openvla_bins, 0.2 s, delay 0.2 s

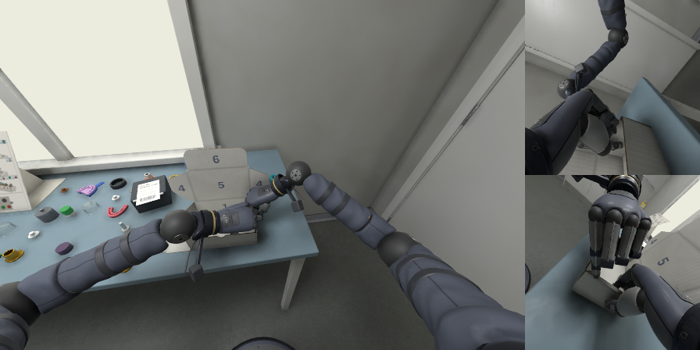R -26 145 605, -14 75 64, -99 -6 -15, 0, tips 14 37 125, 17 58 125, 7 46 60, -10 43 56, -22 42 51. L -24 154 536, 33 30 90, -92 31 24, 0, tips 21 -44 80, 17 -48 125, 6 -44 74, -10 -41 66, -22 -39 60. Base. Camera 551, 0 -76 -65

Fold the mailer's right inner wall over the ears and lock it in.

128 125 126 129 128 127 49 128 116 127 128 137 128 128 128 130 128 127 130 128 127 129 106 115 119 108 119 137 0 128 128 128 128 127 128 128 128 128 128 128 128 128 128 128 128 128 128
